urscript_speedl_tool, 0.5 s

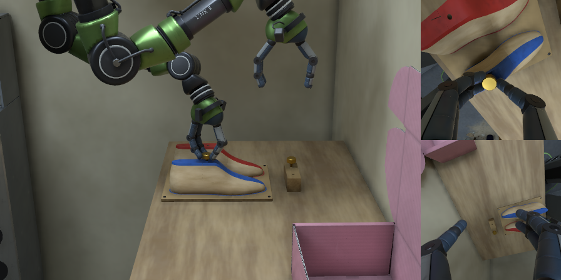R 160 322 1280, 0 100 0, -97 0 23, 85, tips 0 -52 146, 12 51 147, -12 51 146. L -17 556 1443, -1 100 2, 80 2 -60, 17, tips 0 17 144, 12 -17 146, -12 -17 146. Base. Camera 669, -1 34 94, 100 2 0

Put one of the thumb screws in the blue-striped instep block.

speedl(in_tool([0.000, 0.000, 0.000, 0.00, 0.00, 0.00]), a=5) # right
rq_move(83) # right
set_thumb([0.000, 0.000, 0.000]) # right
set_index([0.000, 0.000, 0.000]) # right
set_middle([0.000, 0.000, 0.000]) # right
speedl(in_tool([-0.001, 0.000, 0.003, -0.02, -0.02, 0.24]), a=5) # left
rq_move(250) # left
set_thumb([0.000, 0.000, 0.000]) # left
set_index([0.000, 0.000, 0.000]) # left
set_middle([0.000, 0.000, 0.000]) # left
set_base([0.000, 0.000, 0.000])
